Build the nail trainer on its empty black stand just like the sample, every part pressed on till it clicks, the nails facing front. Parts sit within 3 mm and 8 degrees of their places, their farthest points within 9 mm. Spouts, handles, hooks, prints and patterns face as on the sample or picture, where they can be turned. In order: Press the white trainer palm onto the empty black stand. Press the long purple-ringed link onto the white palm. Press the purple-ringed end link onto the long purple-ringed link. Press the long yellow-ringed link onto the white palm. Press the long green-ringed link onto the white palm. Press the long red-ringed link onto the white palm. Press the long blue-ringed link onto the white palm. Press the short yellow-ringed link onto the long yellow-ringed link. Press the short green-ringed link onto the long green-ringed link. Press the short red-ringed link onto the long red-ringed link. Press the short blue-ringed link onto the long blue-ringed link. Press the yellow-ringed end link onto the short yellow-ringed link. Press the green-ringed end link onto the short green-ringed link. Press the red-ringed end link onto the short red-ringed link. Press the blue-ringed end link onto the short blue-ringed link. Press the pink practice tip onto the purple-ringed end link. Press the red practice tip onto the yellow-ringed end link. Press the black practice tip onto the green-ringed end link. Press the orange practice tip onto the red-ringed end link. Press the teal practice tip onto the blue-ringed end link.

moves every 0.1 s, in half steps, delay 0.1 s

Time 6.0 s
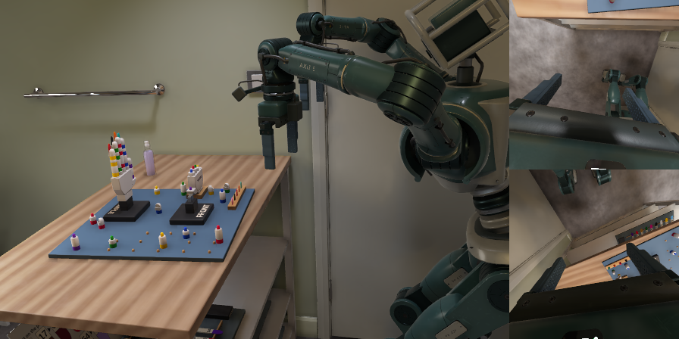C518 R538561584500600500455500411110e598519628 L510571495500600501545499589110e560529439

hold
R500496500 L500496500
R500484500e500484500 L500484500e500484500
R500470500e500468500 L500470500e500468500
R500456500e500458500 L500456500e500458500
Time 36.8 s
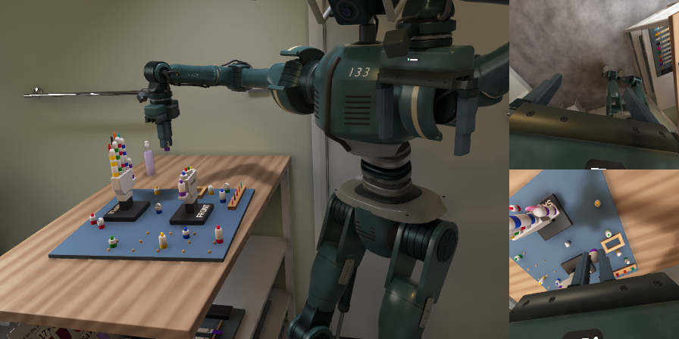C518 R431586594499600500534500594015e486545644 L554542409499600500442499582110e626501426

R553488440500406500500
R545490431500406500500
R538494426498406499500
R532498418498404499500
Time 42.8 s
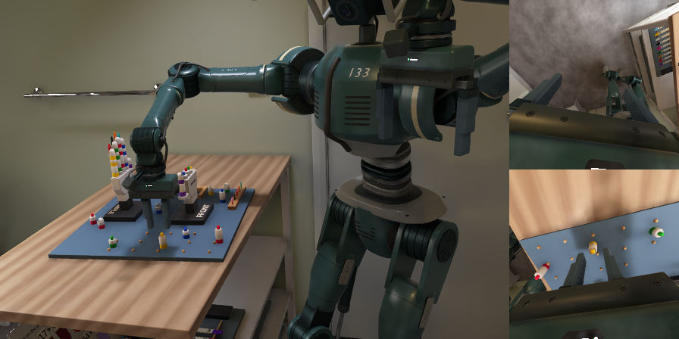C518 R435616516500600500401500516032e450537586 L554542409499600500442499582110e626501426

R505520504
R505534504
R502544501
R500538500
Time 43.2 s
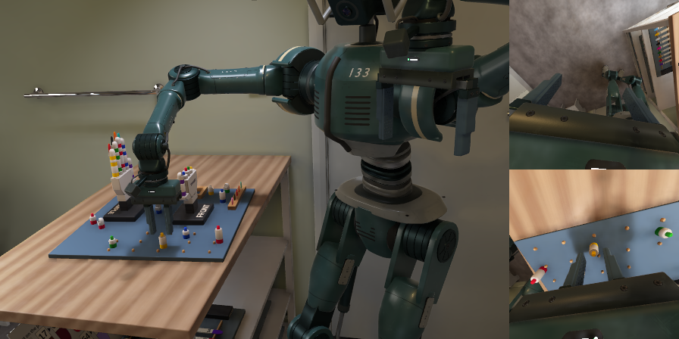C518 R436621516500600500401500516032e450538586 L554542409499600500442499582110e626501426

R502528501
R500514500
hold
hold
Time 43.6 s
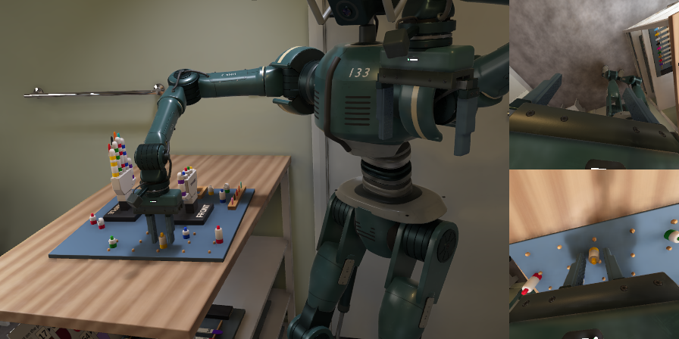C518 R436626516500600500401500516032e450541585 L554542409499600500442499582110e626501426

hold
R500500500500500500468
hold
hold
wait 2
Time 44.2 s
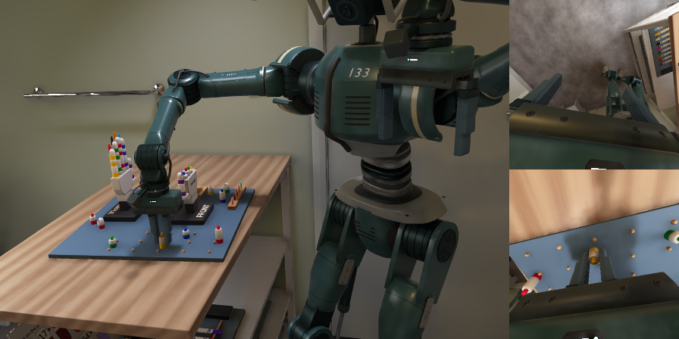C518 R436626516500600500401500516017e450541585 L554542409499600500442499582110e626501426

hold
R500492500
R500476500
R495456509
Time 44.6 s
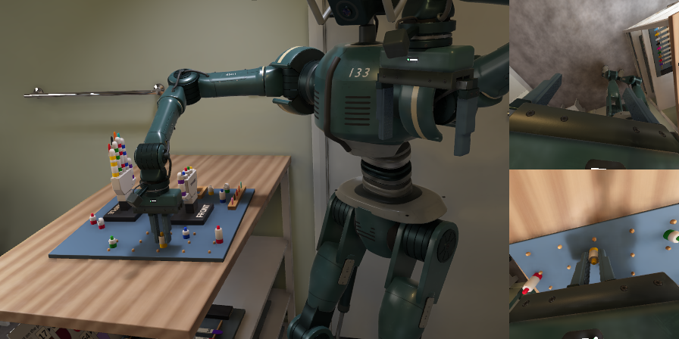C518 R436625516500600500401500516016e450541585 L554542409499600500442499582110e626501426

R487436526
R478424544
R474426559
R475432570
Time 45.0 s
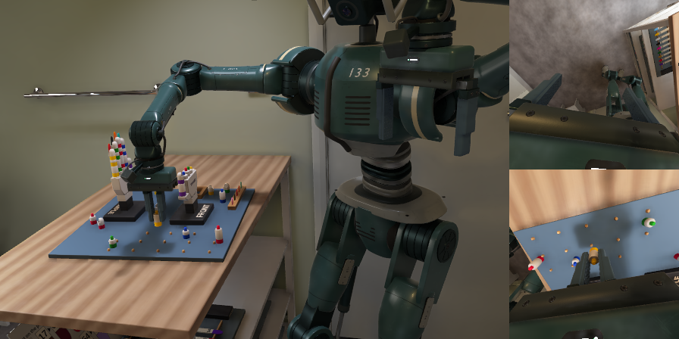C518 R433611523500600499401500516016e451536592 L554542409499600501442499582110e626501426

R481438576e522476569
R488440583
R500444587
R516448586
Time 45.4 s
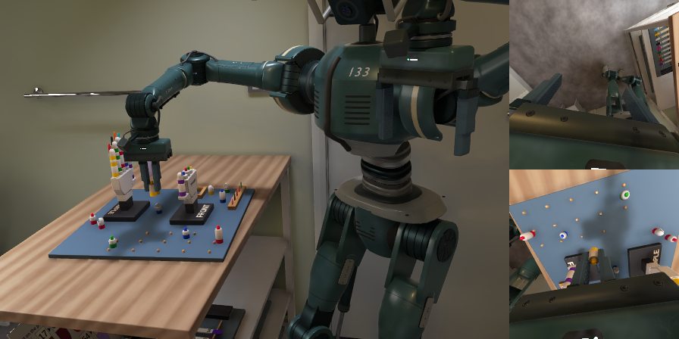C518 R430598540500600499401500516016e456532607 L554542409499600501442499582110e626500426

R530452582
R542456579
R557464576
R566472568
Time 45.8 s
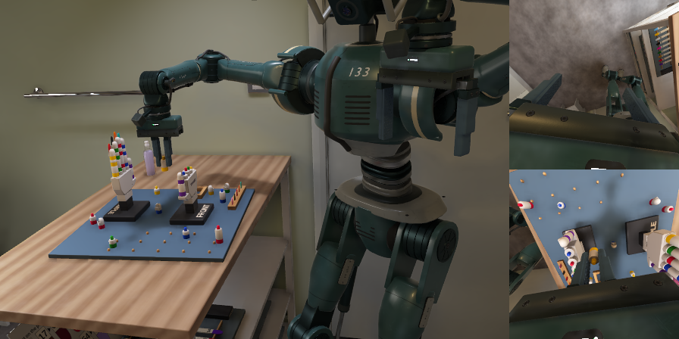C518 R437588557499600499401500516016e466533624 L554542409499600501442499582110e626501426

R569484555
R557496540
R535506523
R515508510
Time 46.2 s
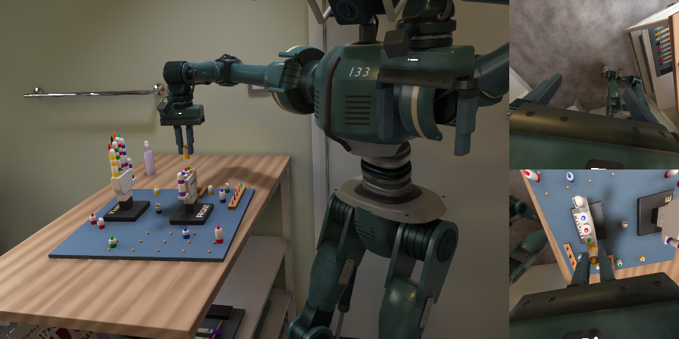C518 R449585568500600500401500516016e477539637 L554542409499600501442499582110e626501426

R504506501
hold
hold
R500500500
R500506500
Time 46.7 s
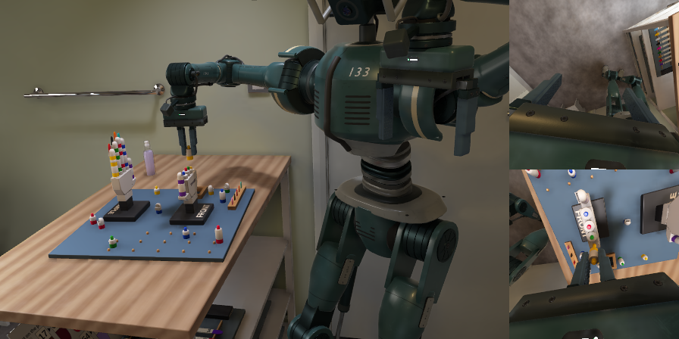C518 R450586568500600500401500516016e478540638 L554542409499600500442499582110e626501426

R499518502
R499524502
R500524500
R500524500
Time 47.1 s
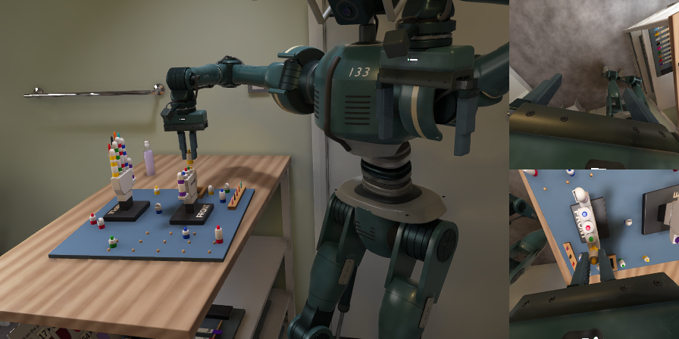C518 R450590568500600500401500516016e479540638 L554542409499600500442499582110e626501426

R500524500
R498522499
R500520500
R500518500
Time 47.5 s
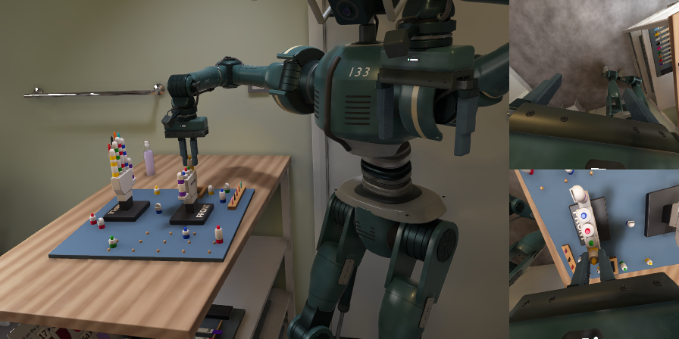C518 R450594568500600500401500516016e479541638 L554542409499600500442499582110e626500426

R499520502
R499516502
R499508502
R499504502
hold
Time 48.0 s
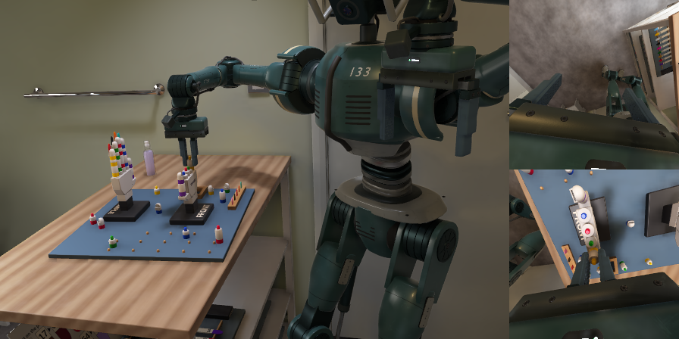C518 R450594568500600500401500516016e479541638 L554542409499600501442499582110e626501426

hold
R500500500
hold
hold
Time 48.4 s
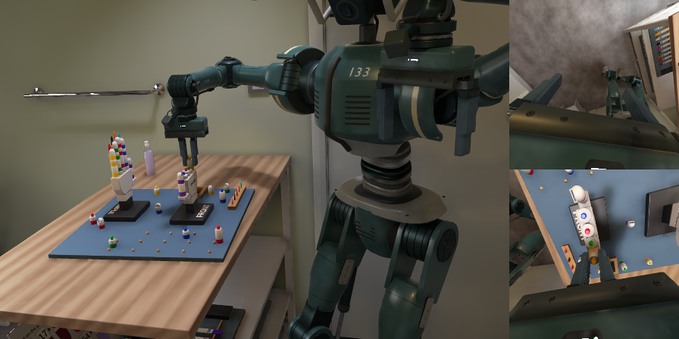C518 R450594568500600500401500516016e479541638 L554542409499600501442499582110e626501426

hold
R500500500500500500516
hold
hold
hold
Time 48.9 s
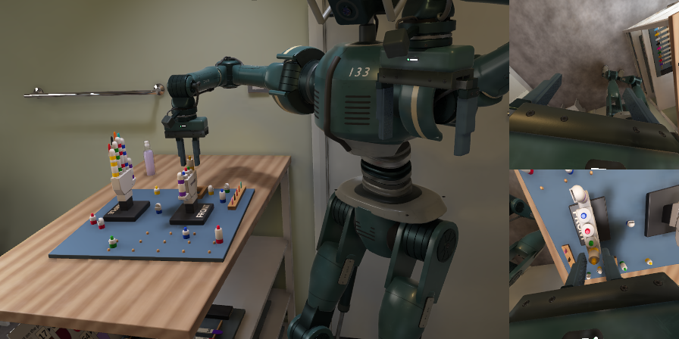C518 R450594568500600500401500516032e479541638 L554542409499600500442499582110e626500426

hold
R499486502
R499470502
R497460510
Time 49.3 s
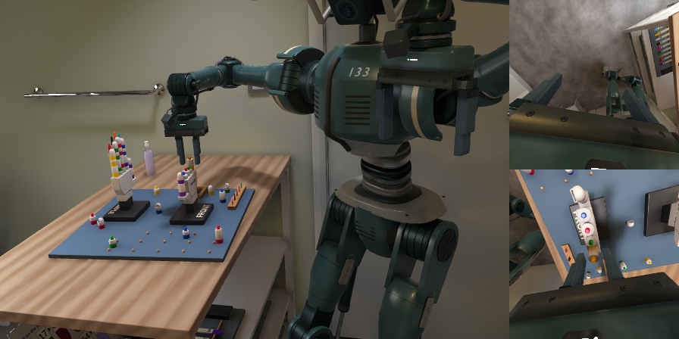C518 R450591568500600500401500516032e479540638 L554542409499600500442499582110e626500426

R493460522
R483478548
R472506577
R467532594
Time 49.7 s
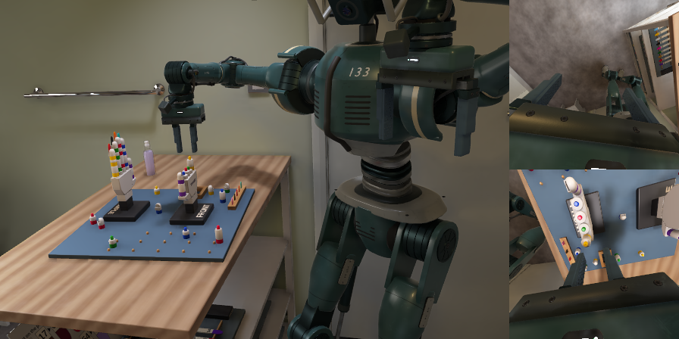C518 R447586578500600500401500516032e485543643 L554542409499600501442499582110e626501426

R467548594
R466564588e550522527
R470574580502502501500e539518518
R475582567e525512510
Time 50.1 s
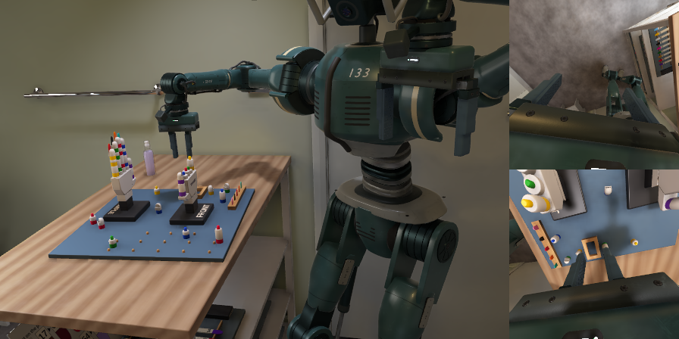C518 R440597595500600500401500517032e493546647 L554542409499600501442499582110e626501426

R479586552e518506506
R488572531
R494548513
R499524502
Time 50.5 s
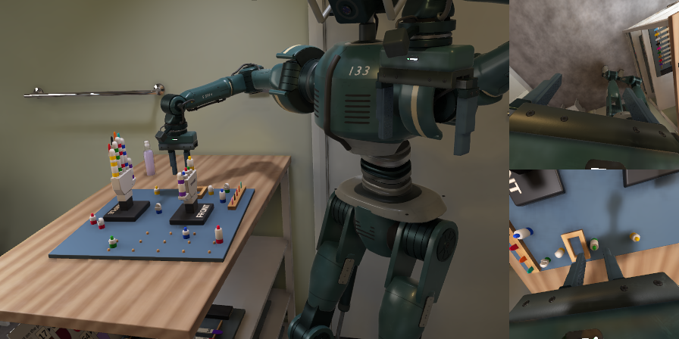C518 R437613604500600500401500517032e497548649 L554542409499600500442499582110e626500426

R500508500
hold
hold
R498508499
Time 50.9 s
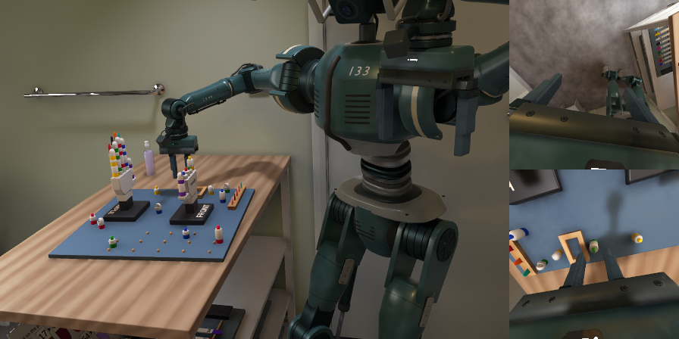C518 R437615605500600500401500517032e497548649 L554542409499600500442499582110e626500426

R500520497500498500500
R500534497
R500540500
R500536500
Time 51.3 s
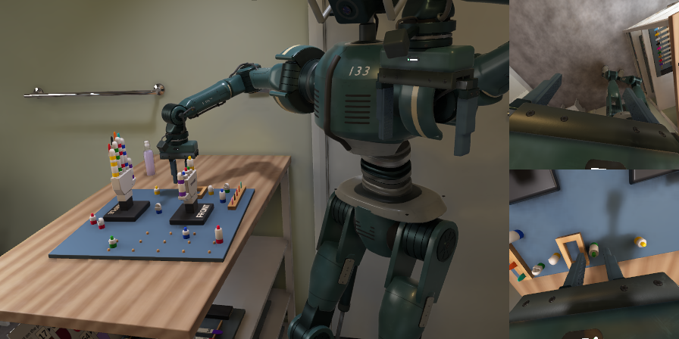C518 R437620604500600500401500516032e496547648 L554542409499600500442499582110e626500426

R500526500
R500514500
hold
hold
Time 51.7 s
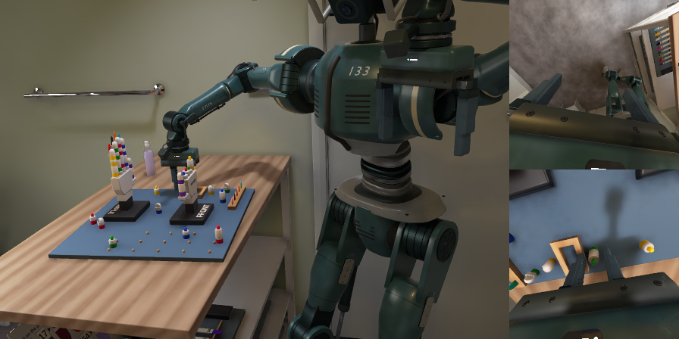C518 R437625604500600500401500516032e494546648 L554542409499600500442499582110e626500426

hold
R500500500500500500468
hold
hold
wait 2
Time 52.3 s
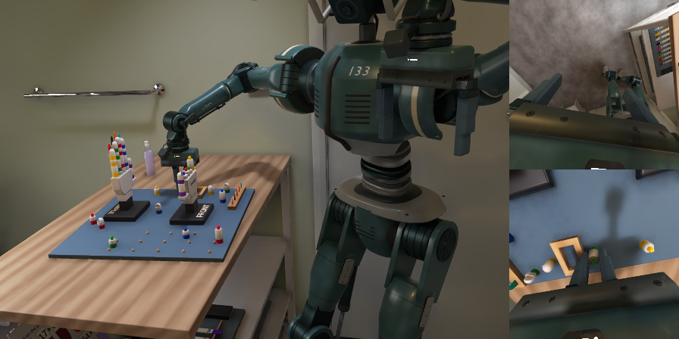C518 R437625604500600500401500516017e494546648 L554542409499600500442499582110e626500426

hold
R500490500
R500476500
R501450496e513510506
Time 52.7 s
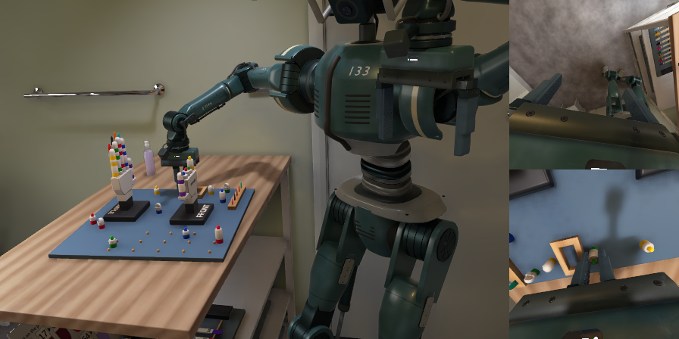C518 R437624604500600500401500516016e494546648 L554542409499600500442499582110e626500426

R502424491e513512506
R506408482
R509402472
R513406457
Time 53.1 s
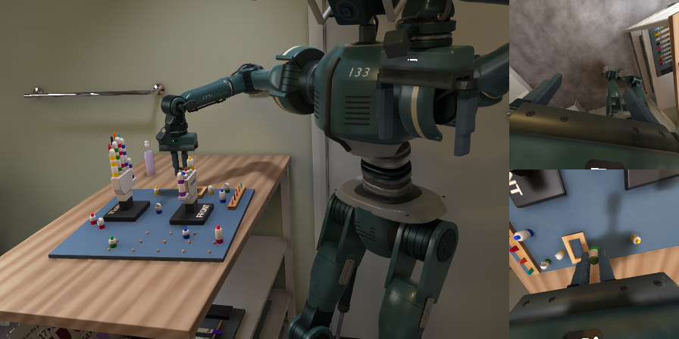C518 R437610602499600500401499516016e497548649 L554542409499600500442499582110e626501426

R516412444
R521424435
R522432423
R526444416
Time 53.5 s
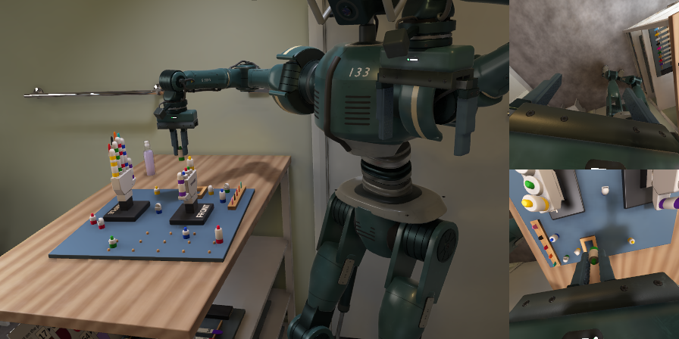C518 R441591591499600500401499516016e492546647 L554542409499600500442499582110e626501426

R528456410
R527472407
R527488411
R520504432
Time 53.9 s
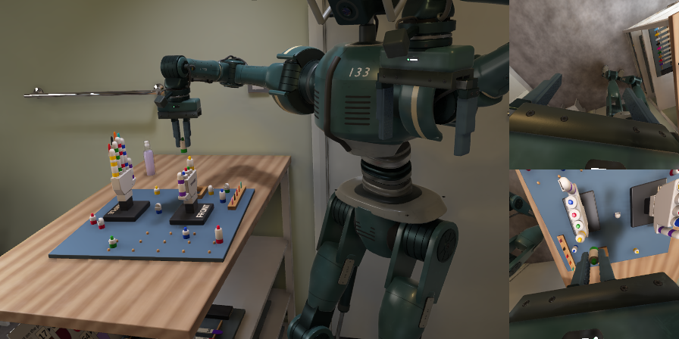C518 R446581572499600501401499516016e480540639 L554542409499600500442499582110e626501426

R513512461
R504514485
hold
hold
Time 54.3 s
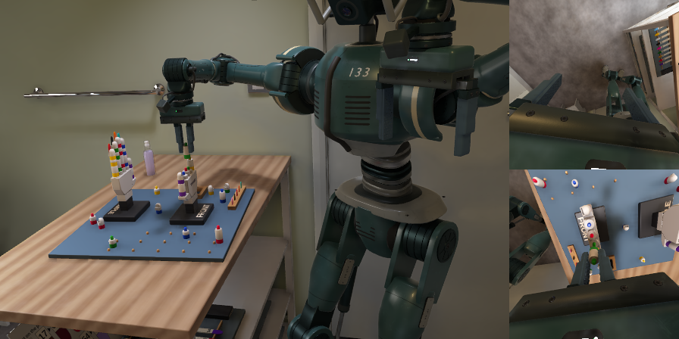C518 R450583563500600500401500516016e474538634 L554542409499600500442499582110e626501426

hold
hold
R499512502
R499522502
R500526500
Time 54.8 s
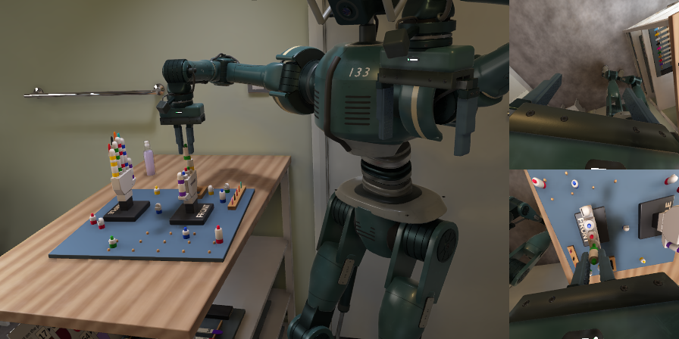C518 R449584563500600500401500516016e474538634 L554542409499600500442499582110e626501426

R500524500
R500524500
R500524500
R500522500
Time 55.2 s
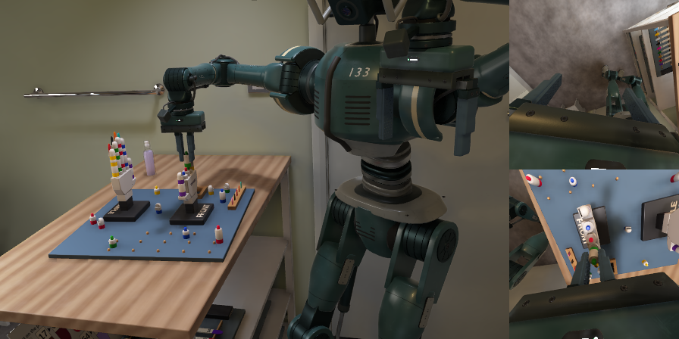C518 R449589563500600500401500516016e474539634 L554542409499600500442499582110e626501426

R500518500
R499518502
hold
R499512502
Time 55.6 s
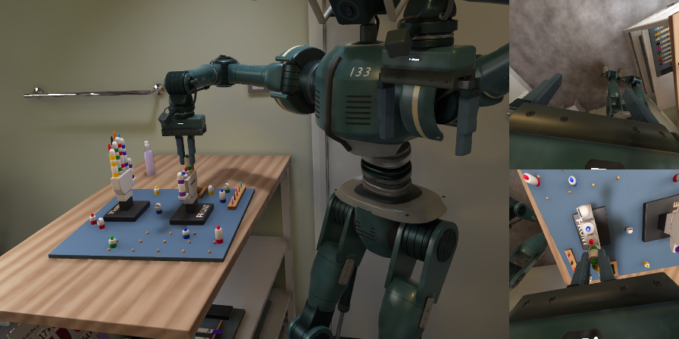C518 R449591563500600500401500516016e474539634 L554542409499600500442499582110e626501426

R500504500
hold
R500502500
hold
hold
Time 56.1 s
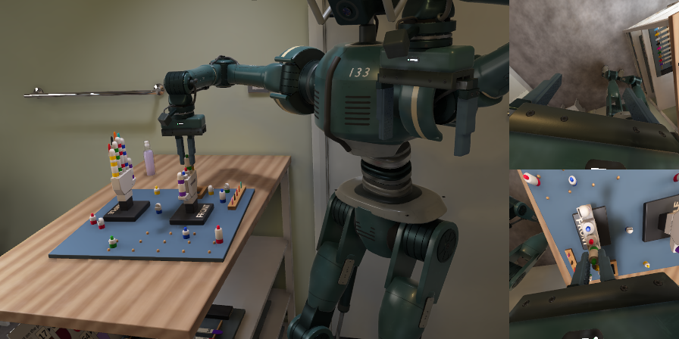C518 R449591563500600500401500516016e474539634 L554542409499600500442499582110e626501426

R500502500500500500516
hold
hold
hold
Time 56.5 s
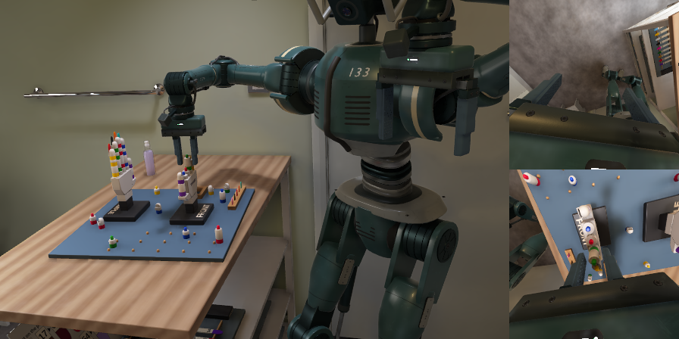C518 R449591563500600500401500516032e474539634 L554542409499600500442499582110e626501426

R500490500
R500474500
R502460494
R507456485
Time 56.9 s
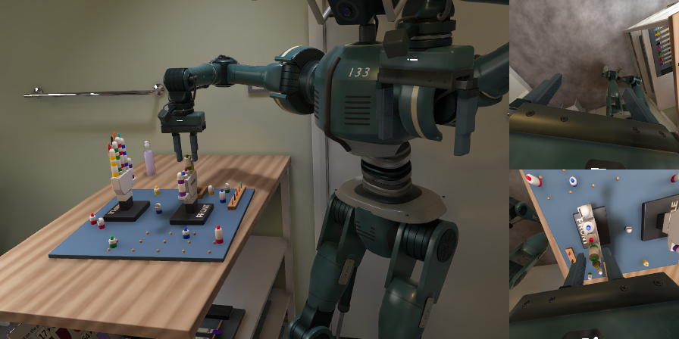C518 R450588563500600500401500516032e474539634 L554542409499600500442499582110e626501426

R518466461
R532486431
R541508410
R543526404
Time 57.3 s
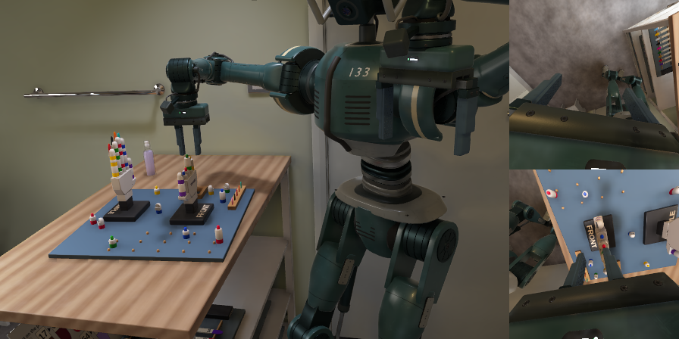C518 R454582552500600500401500516032e468536628 L554542409499600500442499582110e626501426

R544540405e449486414
R543552407e453488407
R540560414e460502412
R535570420
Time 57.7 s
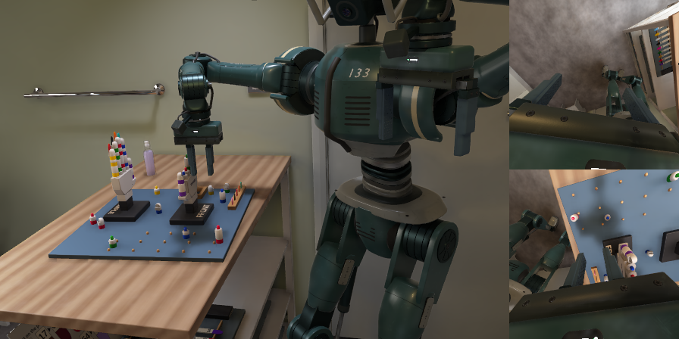C518 R464591532500600501401500516032e457533609 L554542409499600500442499582110e626501426

R530580432
R524590447
R514580466
R505558484
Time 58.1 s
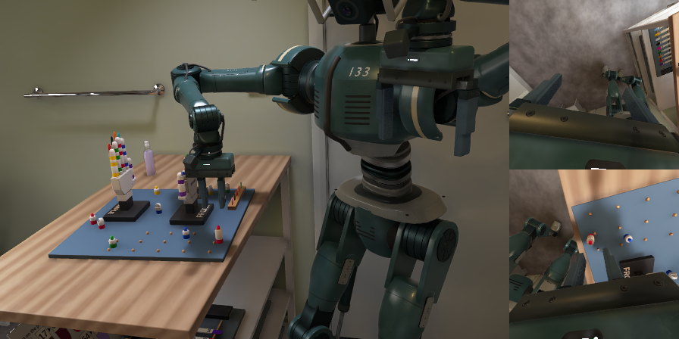C518 R470609519500600501401500516032e451539592 L554542409499600500442499582110e626500426

R501532496
hold
hold
hold
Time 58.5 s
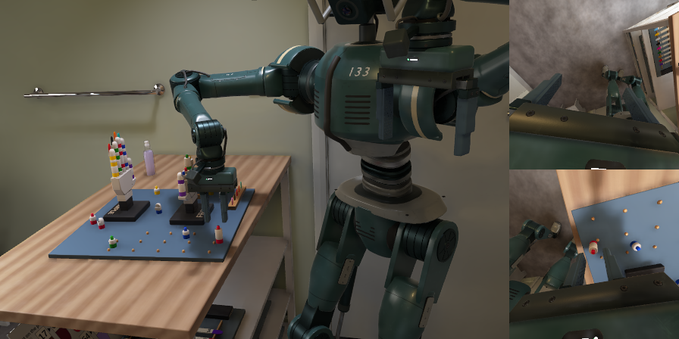C518 R470615518500600500401500516032e451543589 L554542409499600500442499582110e626500426

hold
R502510501
R505524504
R505540504500502500500
R503548502e499516494
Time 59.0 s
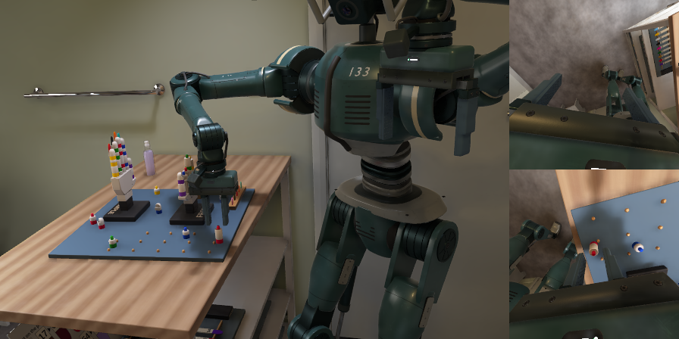C518 R471618518500600500401500516032e451544589 L554542409499600500442499582110e626500426

R500542500
R499530502
R499516502
R500506500
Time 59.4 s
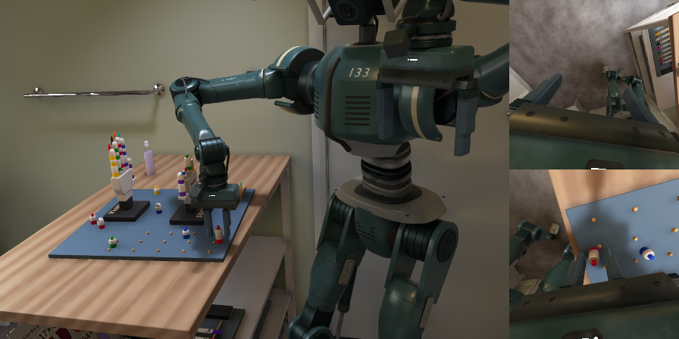C518 R471626518500600500401500517032e451547587 L554542409499600500442499582110e626501426

hold
hold
R500500500500500500468
hold
hold
